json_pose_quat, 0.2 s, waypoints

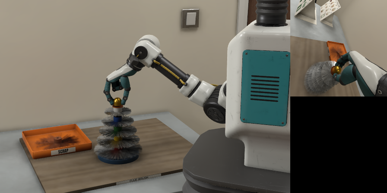R 536 -396 980, 0 0 -100, 99 11 0, 22, tips 14 28 124, 24 65 125, 6 65 125, -10 40 60, -21 40 54. Base. Camera -96 1001 1468, 34 -89 -29, -93 -36 0
{"arm": {"position": [0.536, -0.396, 0.980], "rotation": [0.000, 0.669, 0.744, -0.002], "gripper": 0.022, "thumb": [0.014, 0.028, 0.124], "index": [0.024, 0.065, 0.125], "middle": [0.006, 0.065, 0.125], "ring": [-0.010, 0.040, 0.060], "little": [-0.021, 0.040, 0.054]}, "base": [0.000, 0.000, 0.000]}

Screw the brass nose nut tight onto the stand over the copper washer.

{"arm": {"position": [0.537, -0.395, 0.981], "rotation": [0.000, 0.826, 0.563, -0.002], "gripper": 0.007, "thumb": [0.016, 0.047, 0.118], "index": [0.022, 0.055, 0.122], "middle": [0.006, 0.056, 0.121], "ring": [-0.010, 0.041, 0.058], "little": [-0.021, 0.041, 0.053]}}
